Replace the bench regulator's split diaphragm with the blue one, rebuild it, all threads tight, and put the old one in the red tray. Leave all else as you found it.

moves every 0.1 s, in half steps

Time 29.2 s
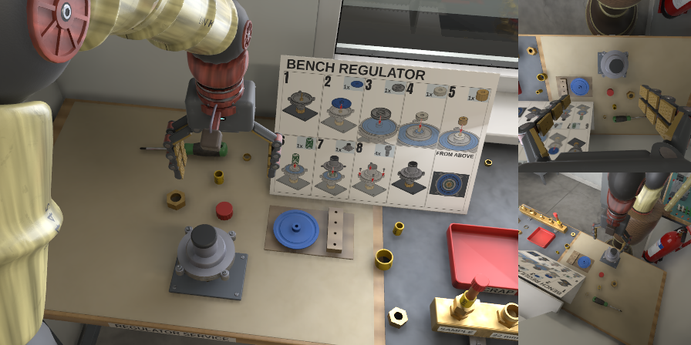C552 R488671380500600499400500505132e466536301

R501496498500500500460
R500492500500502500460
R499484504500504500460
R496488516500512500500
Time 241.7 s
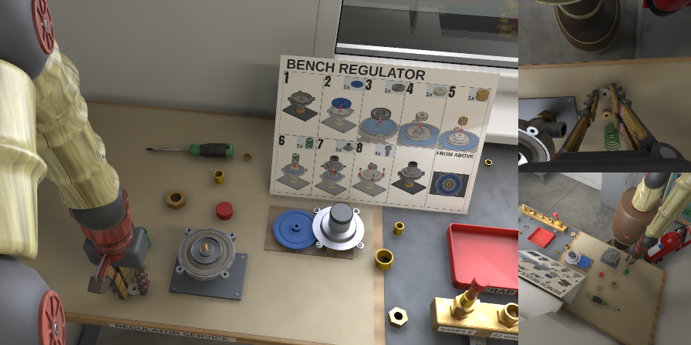C552 R442733360500600500401500511023e447563330

hold
hold
hold
hold
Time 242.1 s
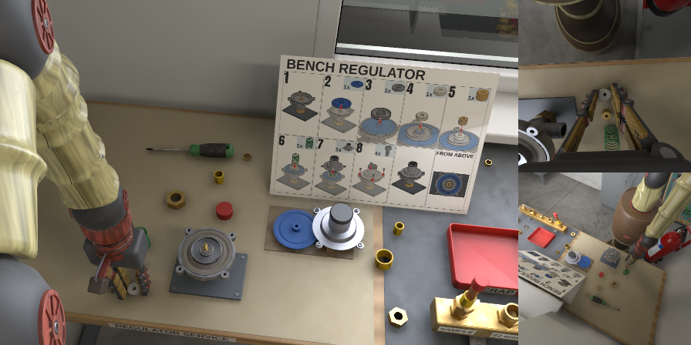C552 R442733360500600500401500511032e447563330

hold
hold
R501478498
R501456498
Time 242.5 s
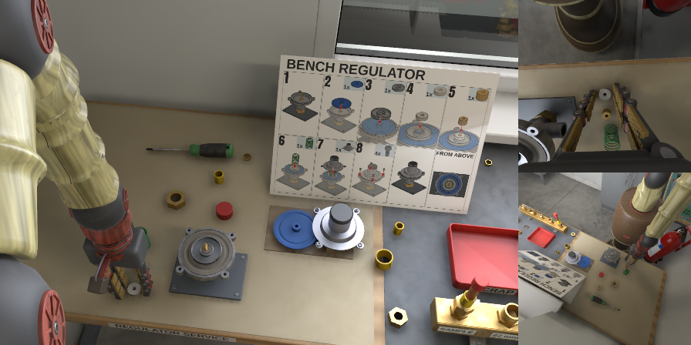C552 R442732359500600500401500511036e447563329

R502430499
R503420497
R504418501
R511428501498500501530
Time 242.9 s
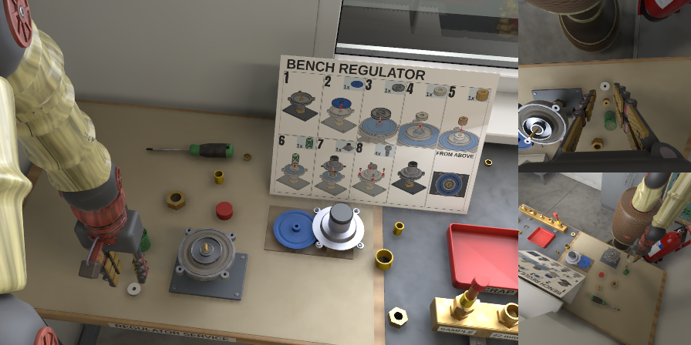C552 R443717359500600501401500511036e449552318

R527444507
R548458513
R572468518
R588470522
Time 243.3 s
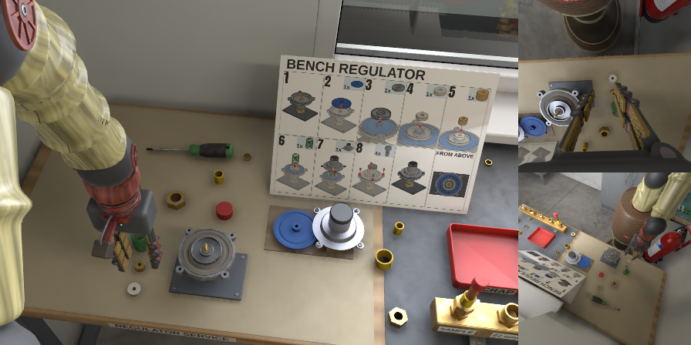C552 R451708362500600500401500511046e455547312

R594470522
R592470521
R580474518
R567478516501500498500
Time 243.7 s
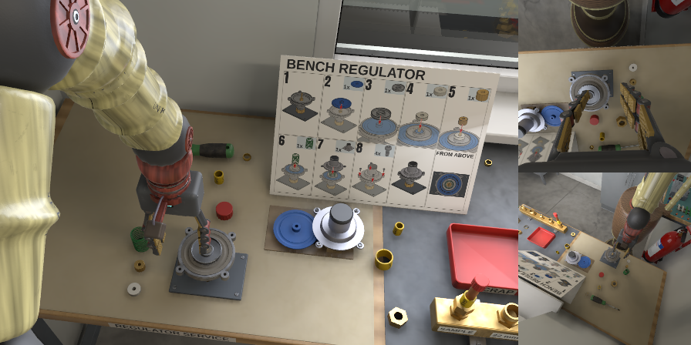C552 R469703367499600500401499511066e463545311

R550488512
R536498508
R520506504
R509508502
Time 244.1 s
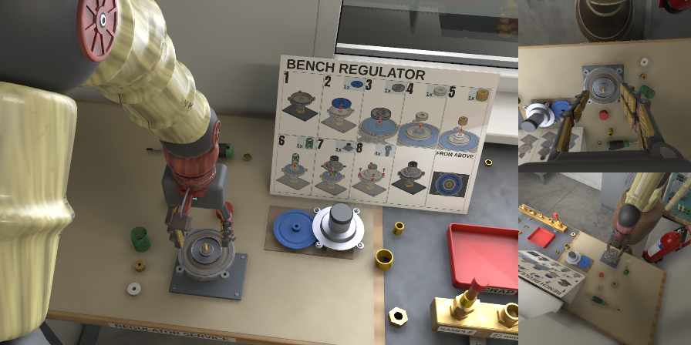C552 R477702369499600500401499511066e466546312

R504506499
R501502498
hold
hold
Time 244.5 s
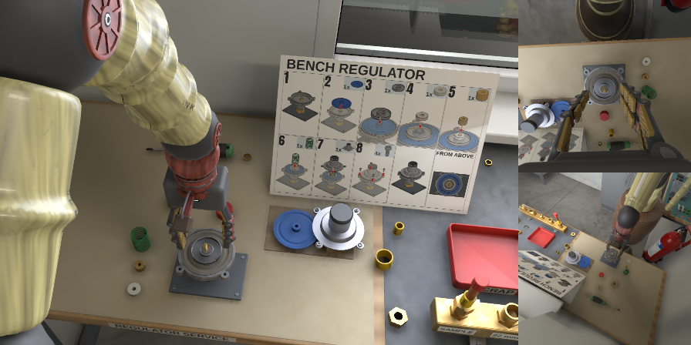C552 R477703369500600500401500511066e466546313

R503508495
R505522494
R503532495
R502530499
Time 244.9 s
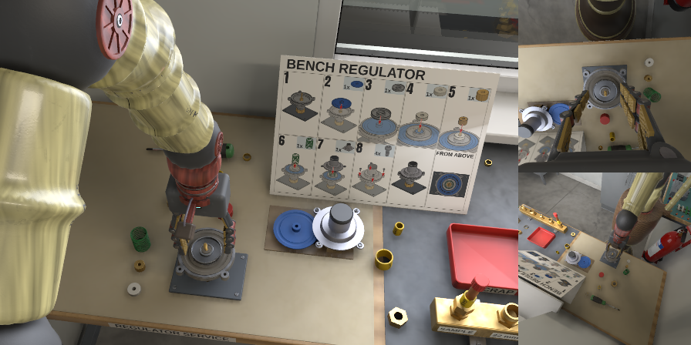C552 R477708369500600500401500511066e467549316

R501522498
R501514498
hold
hold
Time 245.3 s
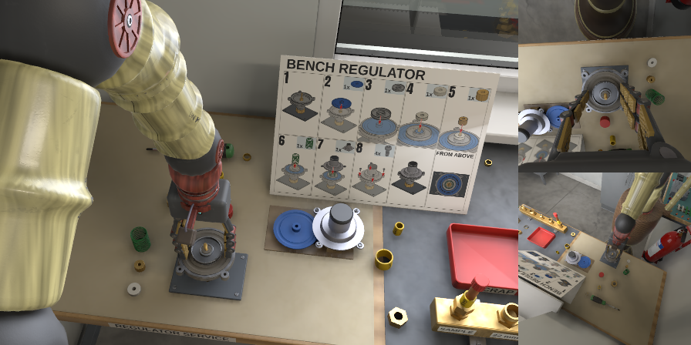C552 R478711369500600500401500511066e468551319

hold
R501498498500500500484
R501500498
hold
hold
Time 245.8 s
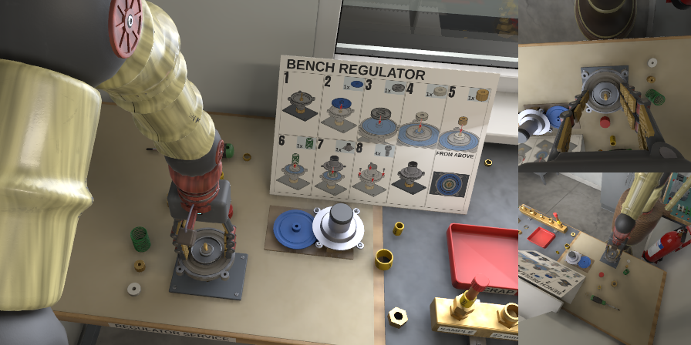C552 R478712369500600500401500511066e468551319

hold
hold
hold
hold
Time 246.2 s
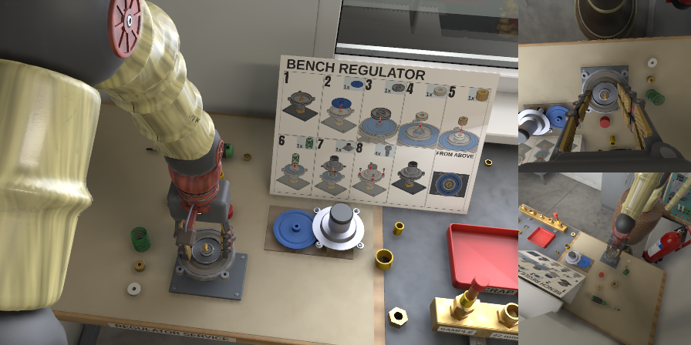C552 R477712369500600500401500511054e468551319

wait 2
R501486498
R501472498
R501462498
R501460498
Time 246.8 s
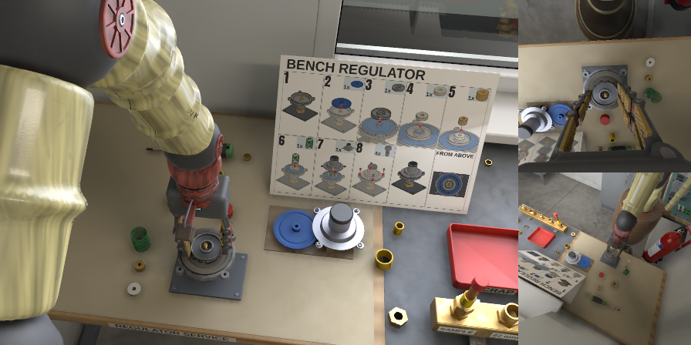C552 R478708369500600500401500511054e467548316

R499468498
R500476500
R500486500
hold
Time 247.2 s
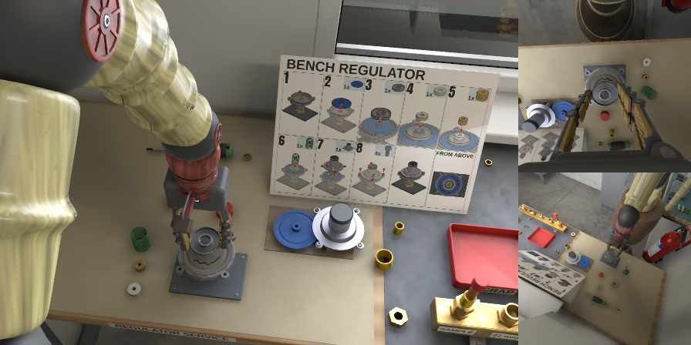C552 R477703369500600500401500511054e466546312

hold
R501498498
R499496498
R495488497
R485480498
